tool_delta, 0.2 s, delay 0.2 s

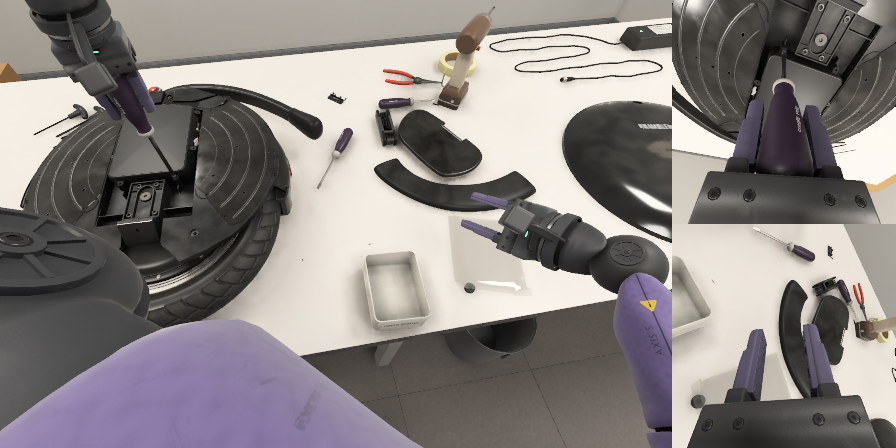R 201 398 281, -58 43 69, 29 -68 67, 30. L -269 284 371, 0 100 2, -93 0 -36, 32. Camera 571, 0 84 55, 100 0 0

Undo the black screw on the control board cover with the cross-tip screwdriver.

R500500500500500500500 L501500510499502404469
